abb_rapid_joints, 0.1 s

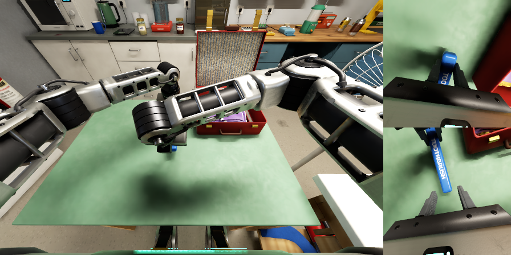R joints 88 1 -98 109 -118 92 110, 366 67 108, 42 -1 -91, -2 -100 0, 50. L joints 77 16 -84 66 -103 87 52, 534 77 54, 0 0 -100, 4 -100 0, 29. Torso joints 392. Base. Head 0 49. Camera 118 0 462, 66 0 -75, 0 -100 0
T_ROB_R: MoveAbsJ [87.7,1.3,-97.6,108.9,-118.1,92.0,109.9], vmax, fine, tool0;
T_ROB_R: g_MoveTo 50.1;
T_ROB_L: MoveAbsJ [76.8,15.9,-83.8,66.3,-102.5,87.2,52.1], vmax, fine, tool0;
T_ROB_L: g_MoveTo 28.9;
Set_torso [391.8];
Set_base [0.0,0.0,0.0];
Set_head [-0.1,48.6];

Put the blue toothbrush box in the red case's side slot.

T_ROB_R: MoveAbsJ [87.6,0.7,-97.9,108.1,-118.7,91.3,109.0], vmax, fine, tool0;
T_ROB_L: MoveAbsJ [76.9,15.6,-84.0,66.4,-102.5,87.3,51.0], vmax, fine, tool0;
T_ROB_L: g_MoveTo 21.2;
Set_base [-0.2,0.0,0.0];
